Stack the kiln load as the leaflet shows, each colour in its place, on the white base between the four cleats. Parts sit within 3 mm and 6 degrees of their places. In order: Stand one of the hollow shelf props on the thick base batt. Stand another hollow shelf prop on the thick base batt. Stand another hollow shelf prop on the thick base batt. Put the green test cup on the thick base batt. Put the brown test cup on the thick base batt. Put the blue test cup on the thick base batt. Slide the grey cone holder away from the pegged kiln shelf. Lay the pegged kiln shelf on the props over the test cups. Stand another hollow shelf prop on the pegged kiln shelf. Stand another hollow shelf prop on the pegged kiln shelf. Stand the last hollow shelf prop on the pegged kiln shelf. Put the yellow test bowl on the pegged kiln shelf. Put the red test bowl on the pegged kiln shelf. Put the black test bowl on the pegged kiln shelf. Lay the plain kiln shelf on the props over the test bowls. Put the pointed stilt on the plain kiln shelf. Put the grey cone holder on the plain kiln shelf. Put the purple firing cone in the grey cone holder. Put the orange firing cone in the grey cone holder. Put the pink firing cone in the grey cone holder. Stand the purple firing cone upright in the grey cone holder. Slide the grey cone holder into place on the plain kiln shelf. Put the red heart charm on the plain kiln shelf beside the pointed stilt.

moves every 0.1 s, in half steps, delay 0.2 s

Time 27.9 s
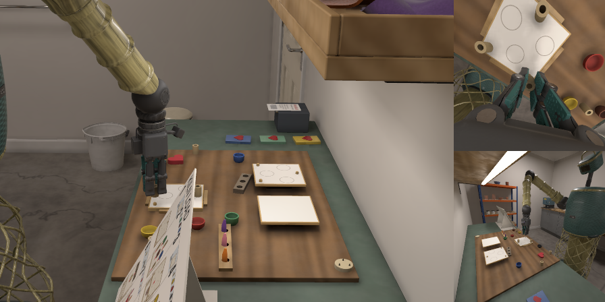C522 R458648556500600500536499407015e411503486

R500502500
hold
hold
hold
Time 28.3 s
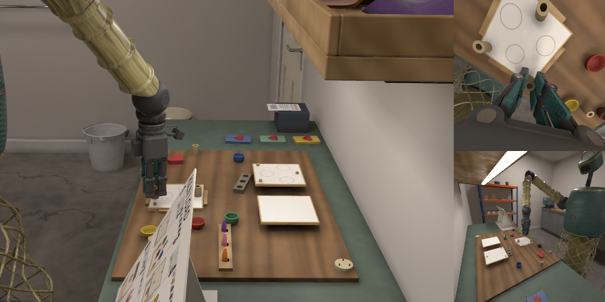C522 R458649556500600500536500407015e411504486

R500510500
R498520500
R498524500
R500518500
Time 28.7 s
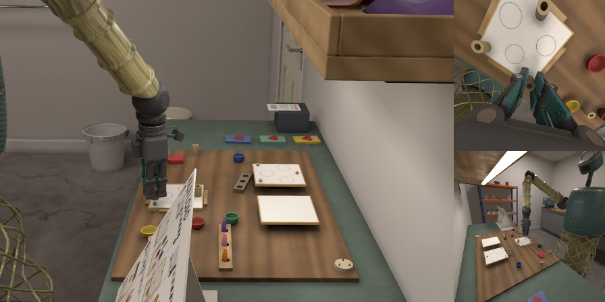C522 R458651556500600500536500407015e413505487

R500512500
R500506500500500500512
hold
hold
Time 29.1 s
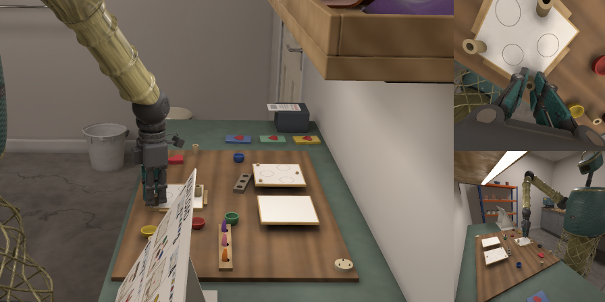C522 R458654555500600500536500407020e414506488

R499500502
hold
hold
hold
